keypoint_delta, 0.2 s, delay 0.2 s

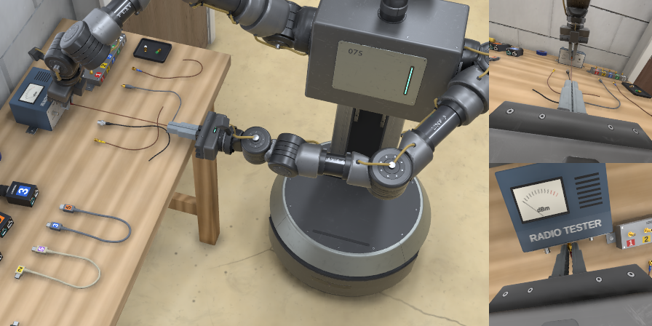R -432 1308 1170, -20 96 18, 29 -12 95, 8. L -166 1311 1090, -96 1 27, 27 0 96, 0. Camera 1358, 0 80 60, 100 0 0

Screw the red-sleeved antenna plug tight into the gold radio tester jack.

R517509560468470392464495380 L500500502501500504498500495
